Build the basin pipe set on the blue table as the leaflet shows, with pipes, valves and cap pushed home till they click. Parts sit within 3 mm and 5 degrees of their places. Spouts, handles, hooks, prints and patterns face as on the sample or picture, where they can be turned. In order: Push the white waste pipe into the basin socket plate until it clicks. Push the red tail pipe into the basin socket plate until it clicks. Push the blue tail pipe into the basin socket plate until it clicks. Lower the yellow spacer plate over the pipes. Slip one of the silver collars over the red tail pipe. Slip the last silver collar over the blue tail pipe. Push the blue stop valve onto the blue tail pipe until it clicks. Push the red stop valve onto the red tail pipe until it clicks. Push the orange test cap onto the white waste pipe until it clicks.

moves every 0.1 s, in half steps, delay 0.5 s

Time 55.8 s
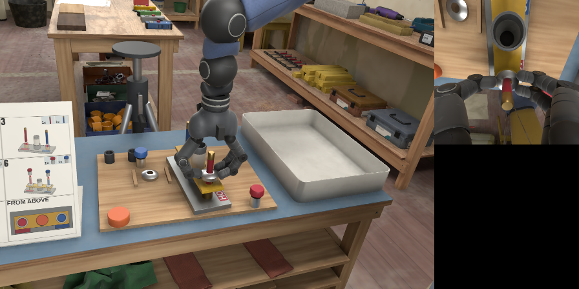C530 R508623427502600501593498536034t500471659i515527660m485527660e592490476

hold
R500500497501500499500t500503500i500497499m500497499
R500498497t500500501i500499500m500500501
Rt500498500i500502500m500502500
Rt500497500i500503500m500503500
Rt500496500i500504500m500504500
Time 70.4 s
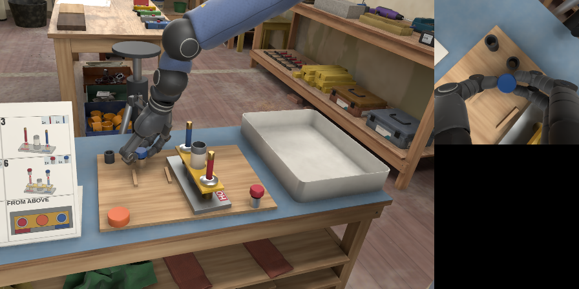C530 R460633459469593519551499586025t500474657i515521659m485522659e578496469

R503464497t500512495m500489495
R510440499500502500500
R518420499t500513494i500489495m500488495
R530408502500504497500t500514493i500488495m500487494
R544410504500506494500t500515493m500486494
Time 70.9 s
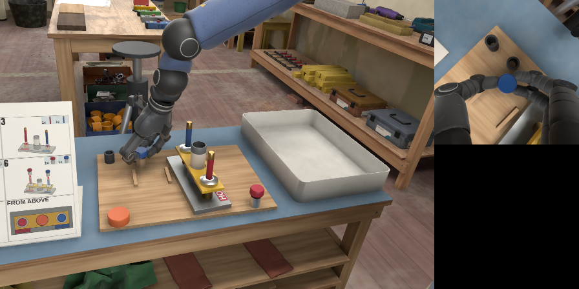C530 R460632458469593519551499586025t500475658i515521660m485522660e578496469

R554414503500508494500
R561418505499508496500
R569424505499508496500e557446512
R575432507500506494500e558450510
R574446506500504494500e555462510
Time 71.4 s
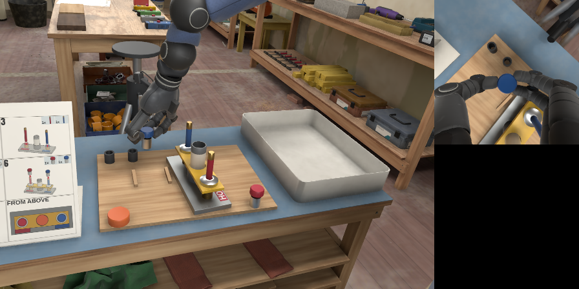C530 R467613459470593521553498585024t500475658i515521659m485522660e586482471

R566464505499504496500e555476513
R548484503
R530502502
R513506499
hold
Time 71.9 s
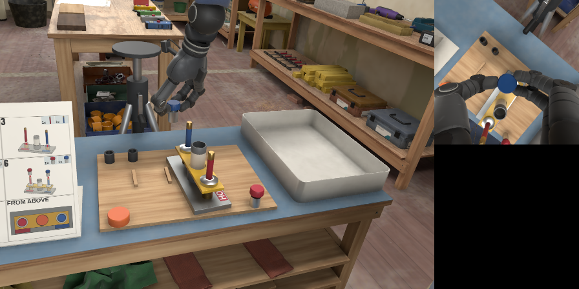C530 R485595461474594522558497581024t500475658i515521659m485522660e601468474

hold
hold
R500498497
hold
hold
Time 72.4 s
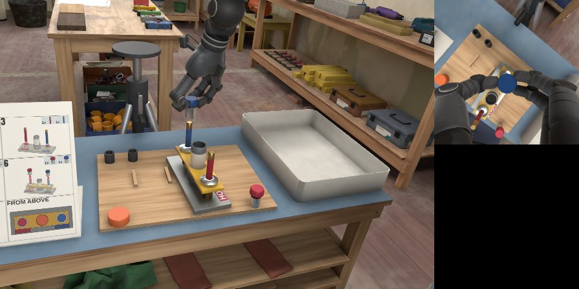C530 R492594462475594522559497581024t500475658i515521659m485522660e607467476

hold
R499506499
R497514500
R499518499
R499516499
R500512497
R500510497
R500506497
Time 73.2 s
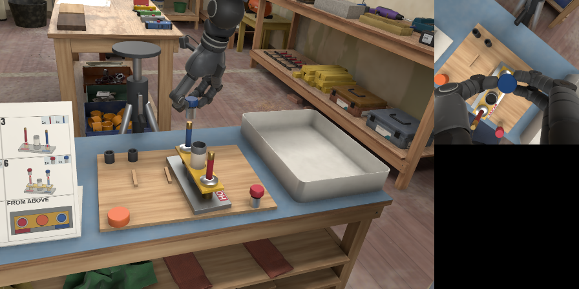C530 R492595463475594522559497581024t500475658i515521659m485522660e607468476

hold
hold
R500508497
R500516497
R500524497
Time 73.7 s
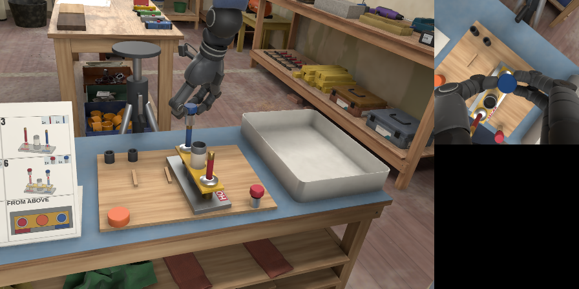C530 R492600463475594522559497581024t500475658i515521659m485522660e606471477

R500524497
R500528497
R500528497
R501526499
R501524499
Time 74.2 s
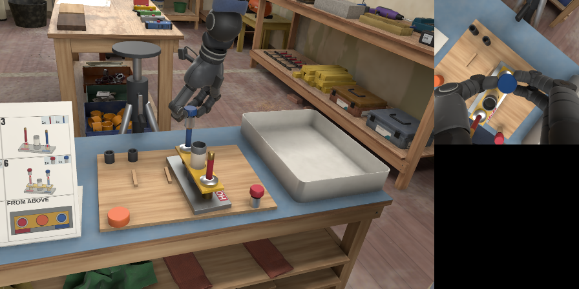C530 R492602463475594522559497581024t500475657i515521659m485522660e605472477

hold
hold
R503512497
R503504497501500499500
R500496497
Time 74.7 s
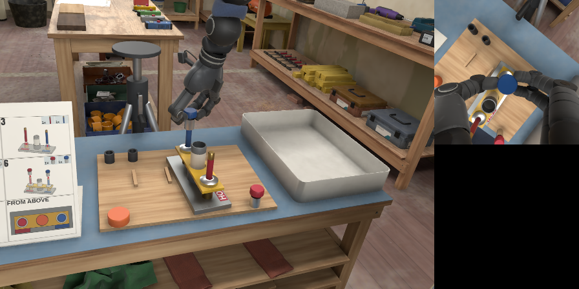C530 R492604463475594522559497581023t500476655i515521657m485521659e605474477

R500490497
R500490497
hold
R500492497i500487494m500486493
hold
hold
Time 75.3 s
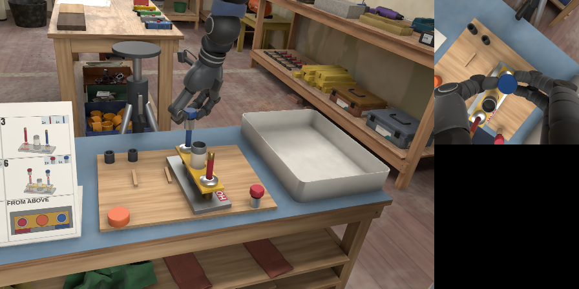C530 R492603463476594522559496580024t500475657i515521659m485522660e605473477

R500494497t500508497i500493497m500493497
R500496497t500500499i500499500m500499500
Rt500499500i500501500m500501500e499496499
Rt500498500i500503500m500503500
Rt500497500i500504500m500504500
Rt500494501i500508499m500508499
hold
Rt500498500i500504500m500504499
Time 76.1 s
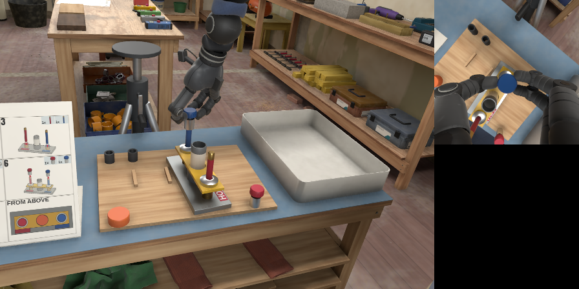C530 R492602463475594522559496581027t500473658i515522660m485523661e605472477

hold
R500496497t500501500
R500482497
R503470494t500499500i500501500
R516470485t500499500
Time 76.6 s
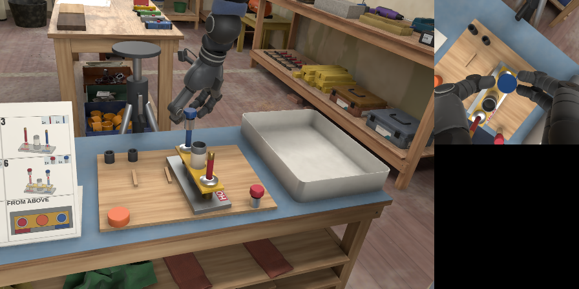C530 R492602463475594522559496581040t500468658i515530660m485531660e605472477

R533480470
R555494451
R574508438497500500500
R582520430e540508514
R585528430e535508513
R584532428499498499500e528514511
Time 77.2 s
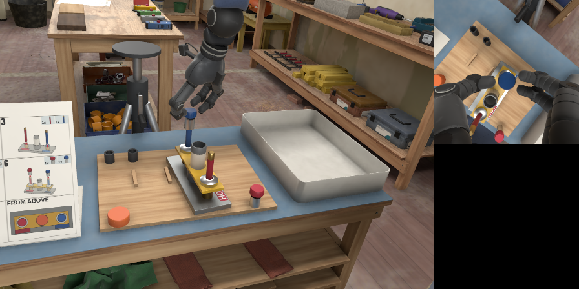C530 R494598461475594523559496580041t500468658i515531660m485531660e608468477

R580536430e524524513
R580542433496498499500e521532513
R578548434e515536513
R571554441e507544513
R555558451e497550511
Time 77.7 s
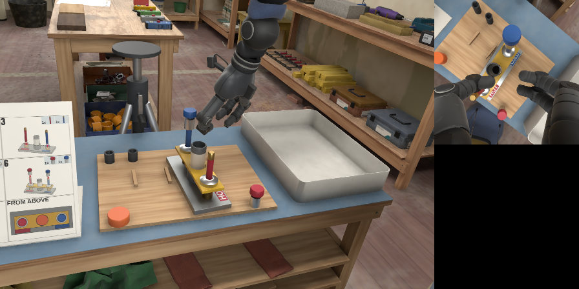C530 R514602445475594522559497581041t500468658i515531660m485531660e616469479

R536552468499500499500e499546510
R520540480
R507520493
hold
hold
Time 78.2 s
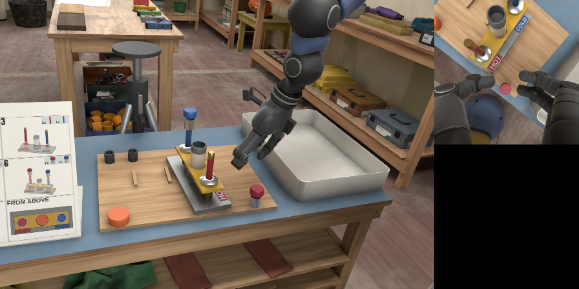C530 R534615429474595520558499582041t500468658i515531660m485531660e618478482

hold
hold
R500516500
R500534500
R500542500
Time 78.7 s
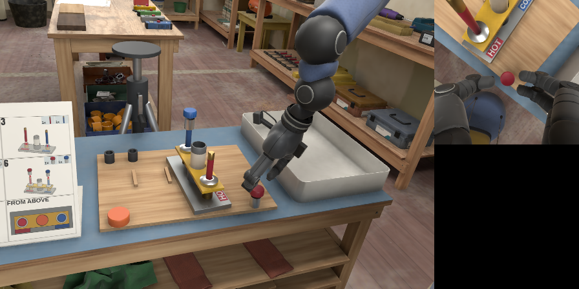C530 R537622426475595519558499582041t500468658i515531660m485531660e617483483

R499538499t500505500i500496500m500496500
R499530499i500495500m500495500
R500522497t500505500i500495500m500495500
R500510497t500503500i500495500m500495500
Ri500495500m500495500
Rt500502500i500495500m500495500
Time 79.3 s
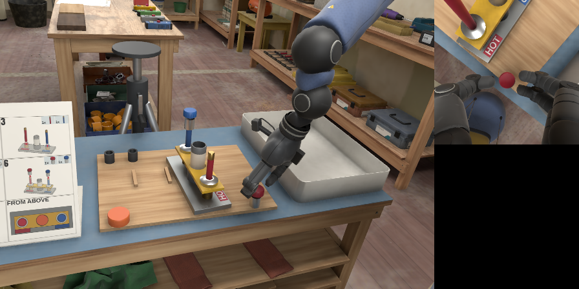C530 R537629427475595519558499582041t500468658i515531660m485531660e616490484

Rt500497500i500499500m500501500
Rt500504498i500496498m500496498
Rt500511495i500492496m500491496
Rt500514494i500490495m500489495
R500498497t500509496i500493497m500492497
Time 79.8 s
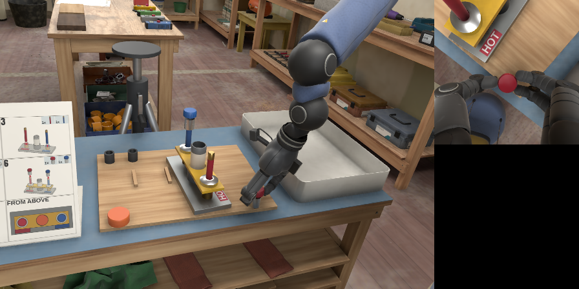C530 R537633427475595519558499582028t500473659i515523660m485523660e616493484

Rt500510496i500491497m500490497e504500501
hold
hold
R500484497
R499466499t500511495i500490496m500490495
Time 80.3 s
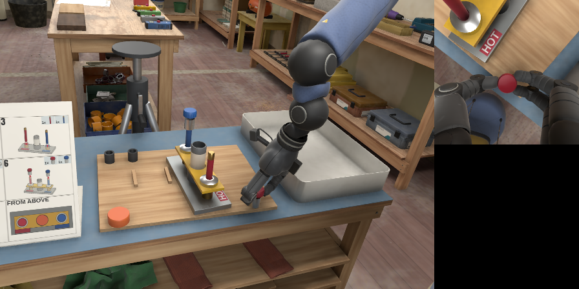C530 R537633427475595519558499582025t500475657i515522659m485522660e616493484

R492440497500498500500e509454494
R483422497501496499500e506436492
R469410497500494497500t500513494i500489495m500489495e500428486
R458410497500492497500t500514493i500488494m500488494e494434483
R446412500500492497500t500515493i500487494m500487494e489436480
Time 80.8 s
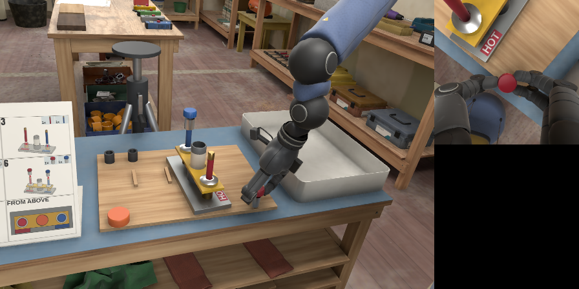C530 R537630427475595519558499582025t500475658i515522660m485522660e616491484

R441418500500492497500
R432424500500492497500
R428430498501494496500
R429444500500496497500
R436460498500496497500
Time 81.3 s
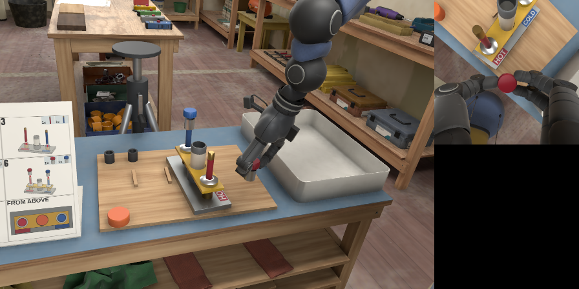C530 R529609427475595518553498585024t500475658i515521660m485522660e614472480

R455484500
R473500498e482504496
R489506497e494506500
Re501502501
hold
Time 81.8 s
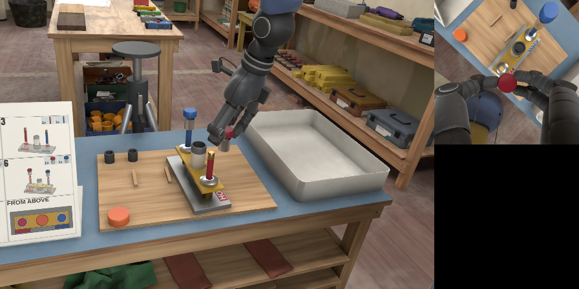C530 R511594427477596516549497587024t500475658i515521660m485522660e606462474

hold
hold
hold
R497506497
R497514497
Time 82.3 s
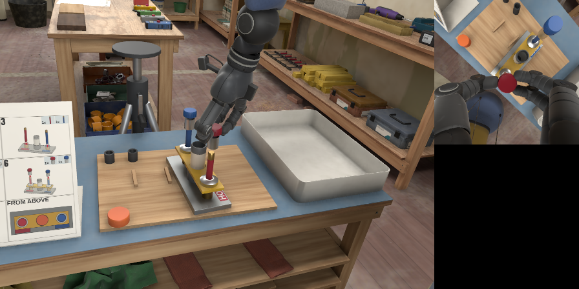C530 R508594427478596516549496587024t500475658i515521660m485522660e603462473

R499518499501500499500
R499516499
R500514497
R500510497
R500504497
R500500497
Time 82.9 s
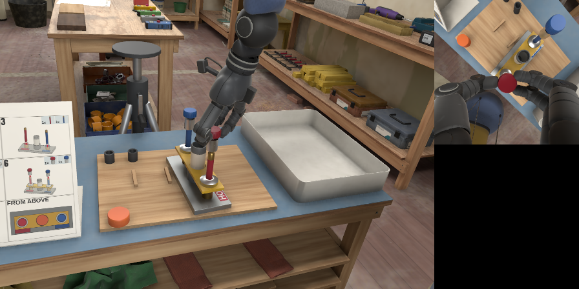C530 R507597427478596517548496587024t500475658i515521660m485522660e601464473

hold
hold
R500508497
R500518497
R500524497
R499522499
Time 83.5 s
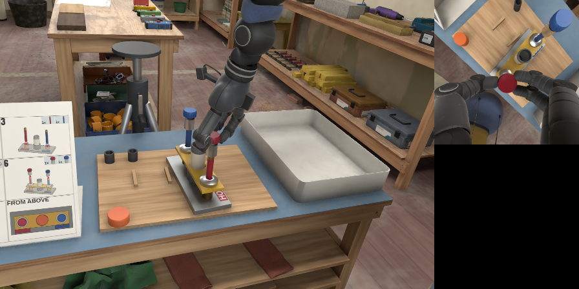C530 R507599427478596517548496587024t500475658i515521660m485522660e600465473

R500526497
R500526497
hold
hold
hold
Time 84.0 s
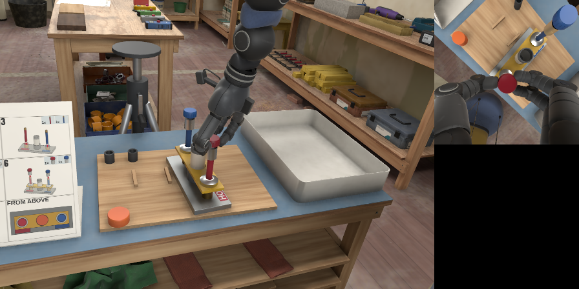C530 R507603427478596517548496587023t500476657i515521659m485522659e599468474

R500514497
R500504497
R500496497
R500490497
hold
hold
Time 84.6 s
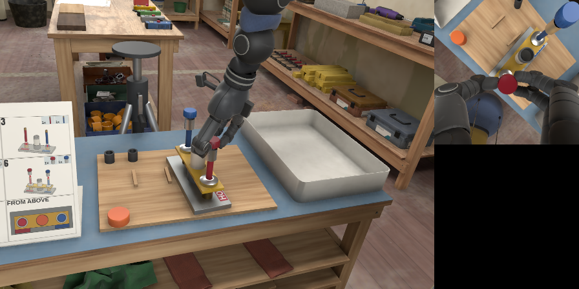C530 R507603427478596517549496587023t500476655i515521658m485522658e599469474

hold
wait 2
Rt500507497i500493497m500493497
R500496497t500500499i500499500m500499500
Rt500499500i500501500m500501500
R499498499t500498500i500503500m500503500
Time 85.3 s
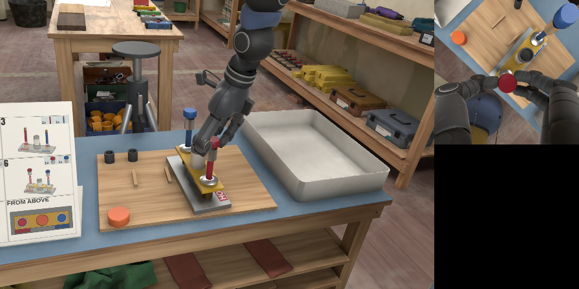C530 R507602427478596517548496587025t500475658i515522660m485522660e600468474

Rt500497500i500504500m500504500
Rt500494501i500507499m500507499
R500498497t500494501m500507500
Rt500497501i500504500m500504500
R501496496m500501500
R500484497t500501500
R497468497t500498500i500503500m500503500e507478496
R484458490t500496501i500505501m500504501
R466456480m500504501
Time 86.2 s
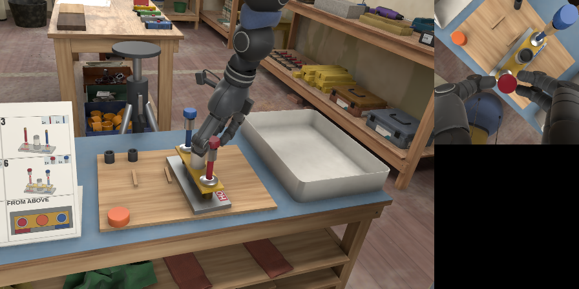C530 R507602427478596517548496587040t500468659i515530660m485530660e600468474

R437468467499498499500
R415484457497498497500t500499500i500501500
R407504454497498497500e413512460
R405516453497498497500
R410528454497496497500
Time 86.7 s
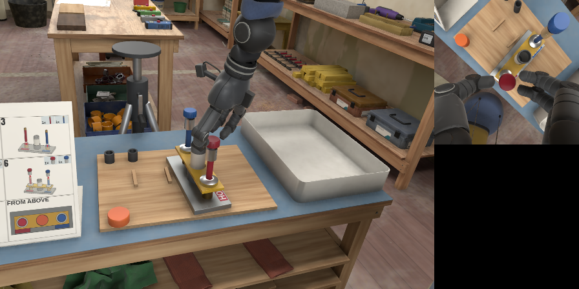C530 R505596426478596517548496587046t500465659i515533661m485533661e598462471

R414538456497496497500
R422552459497498497500
R427562463496498499500
R437574467496498499500
R448584473496498499500e444564471
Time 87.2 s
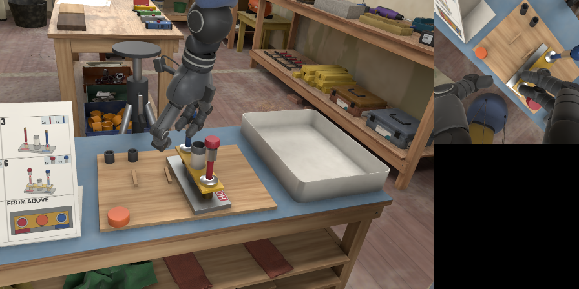C530 R483596415481597514547497588049t500464660i515535661m485535661e576465461

R462588479499498499500e455564477
R476584487500498500500
R489566491
R494544497
R500520500
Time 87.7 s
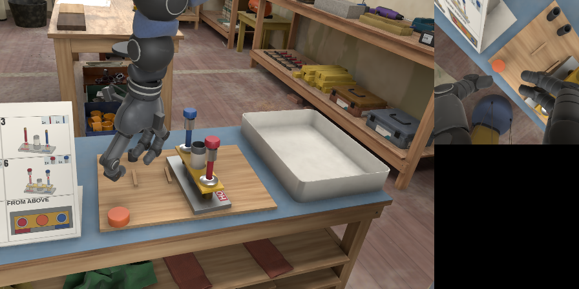C530 R464612405484598510545499589049t500464659i515535661m485535661e557480451

hold
hold
hold
R500498497
hold
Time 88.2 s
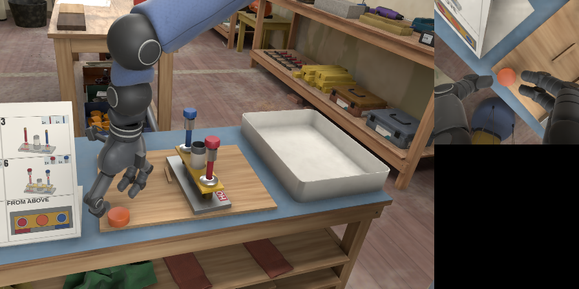C530 R459629403485598509544499590049t500464659i515535661m485535661e552491449

hold
R501516496
R500532494499500499500
R500540494
R500536497t500504499i500496499m500496499
R503530497t500505499i500495499
R501520499m500496499
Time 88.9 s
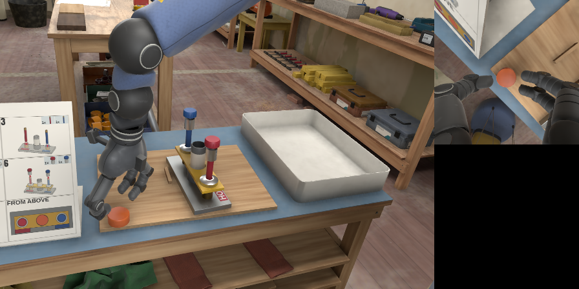C530 R459631403484598509544499590049t500464659i515535661m485535661e552492449

R500508497t500505500i500495500m500495500
R500504497t500503499i500498499m500498499
Rt500509497i500493498m500493498
Rt500515493i500488495m500488495
Rt500516493i500487495m500487495
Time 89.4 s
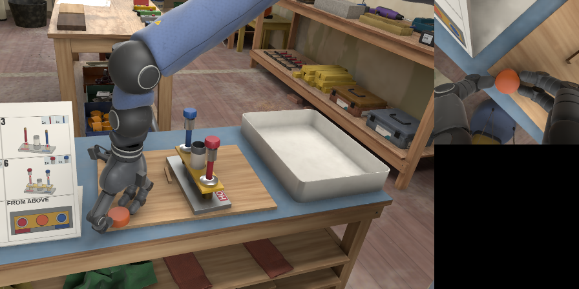C530 R459640403485599508544499590041t500468659i515531660m485532660e550498448

Rm500486495
hold
hold
R501484499
R503464500
R511436511
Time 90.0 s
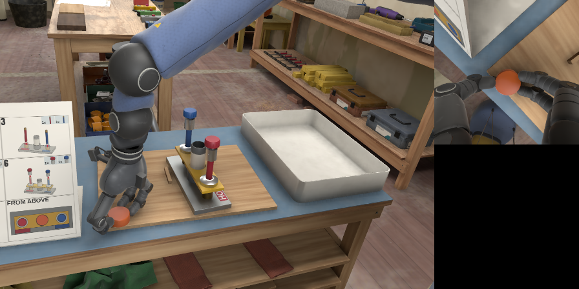C530 R459640403485599508544499590038t500470657i515530659m485531660e550499448

R527420524500502500500
R544416541500506500500
R552424550499506499500e556446540
R559436560500506497500e565446543
R565444563500506497500
R569454564500506497500
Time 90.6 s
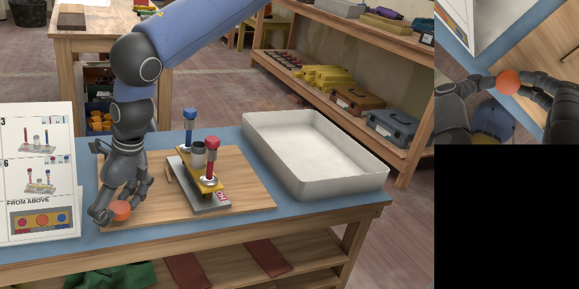C530 R461631404485598508544499590038t500470657i515530659m485531660e555490452

R569454570500506497500
R572460572500508497500
R572468570500508497500
R570476568
R565486563500504497500e572488530
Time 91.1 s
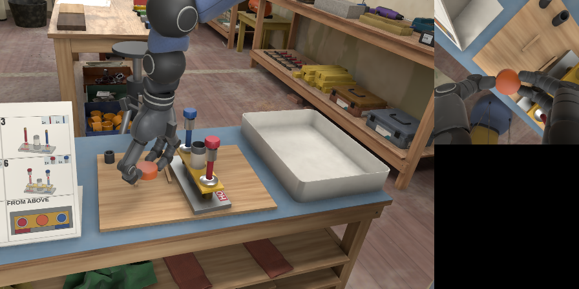C530 R476614419486599509549499587038t500470657i515530659m485531660e573477463

R548498545e552496521
R530506527e531506514
R513508510e514510509
Re503506503
hold
